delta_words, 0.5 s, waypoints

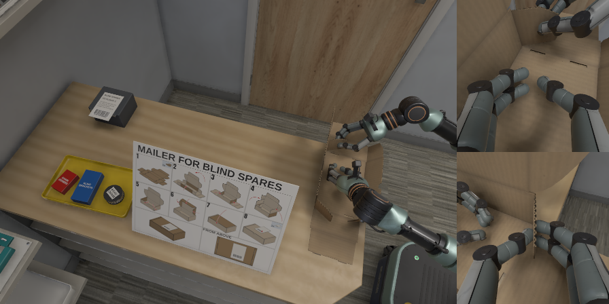R 392 862 583, -79 60 -13, -16 1 99, 0, tips 0 -6 143, 12 10 144, -12 8 145. L 375 881 492, -2 59 81, 100 3 0, 10, tips 0 14 145, 12 -13 146, -12 -12 145. Base. Camera 905, 1 84 53, 100 -1 0

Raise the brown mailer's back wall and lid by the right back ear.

R right 5 down 14 near 1 tipaway 1t500517491i500488495m500486493 L right 3 down 30 near 2 tipnear 2 tipright 2 open 14t500500500i500500500m500472508
